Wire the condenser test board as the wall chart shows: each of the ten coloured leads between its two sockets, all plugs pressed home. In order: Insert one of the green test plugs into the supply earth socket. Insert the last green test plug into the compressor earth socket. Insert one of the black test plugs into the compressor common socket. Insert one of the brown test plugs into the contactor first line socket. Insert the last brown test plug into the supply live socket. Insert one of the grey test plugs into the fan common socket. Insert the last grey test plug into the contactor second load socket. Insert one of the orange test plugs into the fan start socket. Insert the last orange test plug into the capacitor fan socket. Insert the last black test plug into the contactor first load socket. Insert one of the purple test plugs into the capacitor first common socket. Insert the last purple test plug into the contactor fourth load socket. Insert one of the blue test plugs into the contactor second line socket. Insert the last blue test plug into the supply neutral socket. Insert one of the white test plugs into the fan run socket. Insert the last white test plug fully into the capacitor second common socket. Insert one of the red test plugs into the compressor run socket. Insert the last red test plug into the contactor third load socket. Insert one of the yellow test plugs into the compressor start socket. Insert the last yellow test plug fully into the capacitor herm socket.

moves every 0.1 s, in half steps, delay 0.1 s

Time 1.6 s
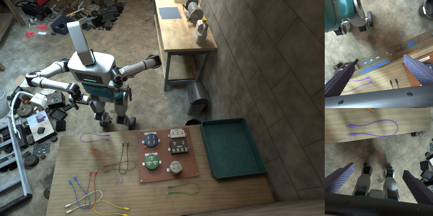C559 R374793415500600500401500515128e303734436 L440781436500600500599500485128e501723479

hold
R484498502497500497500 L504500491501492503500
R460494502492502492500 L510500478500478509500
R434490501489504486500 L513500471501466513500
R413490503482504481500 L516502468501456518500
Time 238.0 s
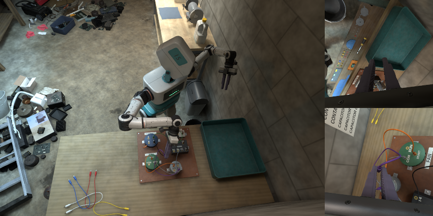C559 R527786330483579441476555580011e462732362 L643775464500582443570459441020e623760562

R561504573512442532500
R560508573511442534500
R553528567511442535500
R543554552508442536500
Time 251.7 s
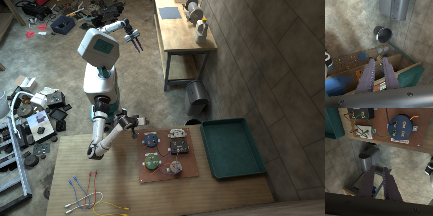C559 R491775385540581543409541506020e416770328 L469774564549582469587459528020e375760599

hold
hold
L500500500
hold
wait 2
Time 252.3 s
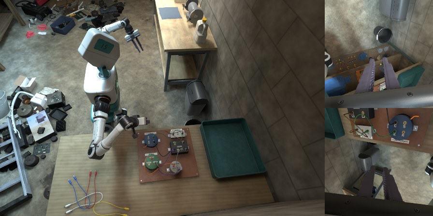C559 R491775385540581542409541506020e416770328 L469775564548582469587459528020e375760599

B500500497
B500500485
B500500468
R499500497 L501500498 B500500453
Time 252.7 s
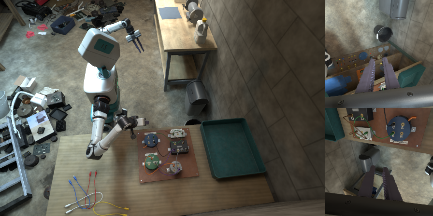C559 R489775382541581541409541508020e414770327 L472775562547582467588459525020e378760600

L502500496 B500500443
B500500441
R498500499 B500500447
B500500460
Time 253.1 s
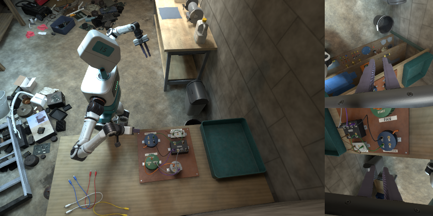C559 R471775365548581533413541526020e385770326 L490775544540582459591459508020e406760600

R502500501 B500500477
hold
R503500503 L498500504
R501500503
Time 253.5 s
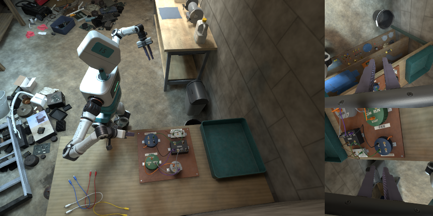C559 R467775361550581531414541529020e379770326 L493775540539582458591459504020e412760599

hold
hold
R483508488508512508506
R467516476517526516500
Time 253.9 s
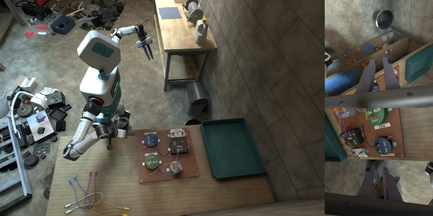C559 R467775362549582531414540530020e380770326 L493775540539582458591459505020e411760599

R458520470524538524500
R455524469528546530500
R454526471529550533500
R454526471527550532500
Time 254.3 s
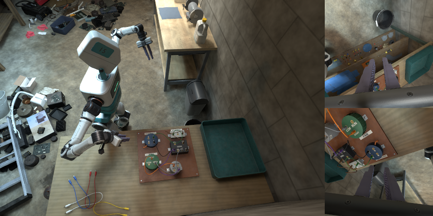C559 R458780355543584533423515562026e375774328 L493775540539582458591459505020e411760599

R455526469525552533500
R455526469524552535500
R455524469522552534500
R455526469520552533500e468490512
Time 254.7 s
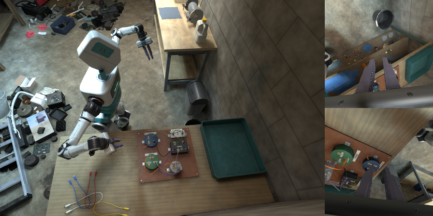C559 R447786348534588534454484587026e369776330 L493775540539582458591459505020e411760599

R455526469519552535500e456474515
R455526469518552534500e452464518
R457524470516554533500e457458518
R457524470513554534500e462452522
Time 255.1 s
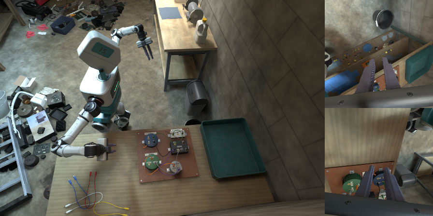C559 R437792341525590536499463593026e360771333 L492775540539582458591459505020e411760599

R454526471513554534500e463442525
R454526471511554534500e465432528
R455524469511554535500e480428524
R457524470508554536500e489442519
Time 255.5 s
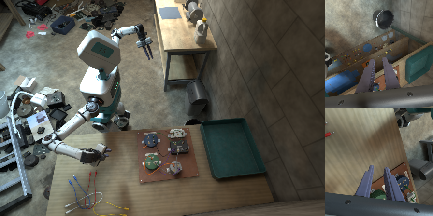C559 R426798333514592537553462576026e351755340 L492775540539582458591459505020e411760599

R457526470506554536500
R455526469504554535500
R455526469503554537500
R455526469502554536500
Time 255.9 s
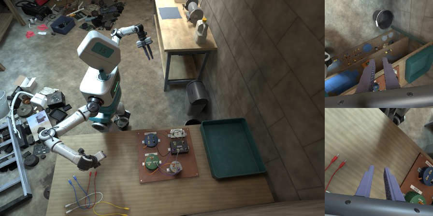C559 R416804327504593537587479544026e350747342 L492775540539582458591459505020e411760599

R455524469500554535500
R455524469499554537500e508482501
R457526470497554536500
R457526470494552537500
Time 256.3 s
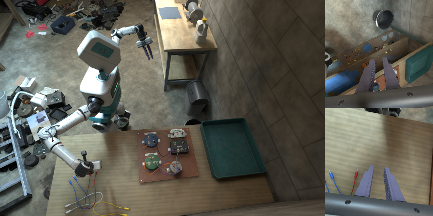C559 R406809320494593537600505503026e352742342 L492775540539582458591459505020e411760599

R455524469493552536500
R456526472493552536500
R456526472490552537500
R457526470488552536500e520492489
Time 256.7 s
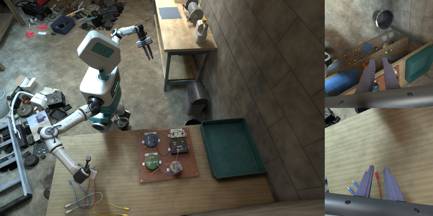C559 R396815313482591537587532463026e357738341 L492775540539582458591459505020e411760599

R457524470486552536500e520496489
R457524470486552537500e525496487
R457526470486550537500e529500484
R457526470484548537500e526502485
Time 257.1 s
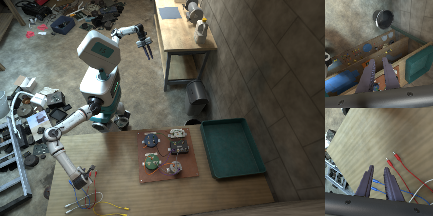C559 R387820307473589537559546433026e361737339 L492775540539582458591459505020e411760599

R457528470479548537500
R458528472479548537500
R458528472479548537500
R460530471477546538500
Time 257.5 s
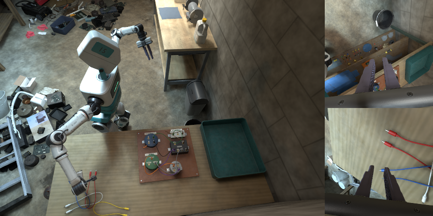C559 R378826300462585537515545412026e367739336 L492775540539582458591459505020e411760599

R460532471474544539500
R459534473472544538500
R461536474471544535500
R463536475471542535500
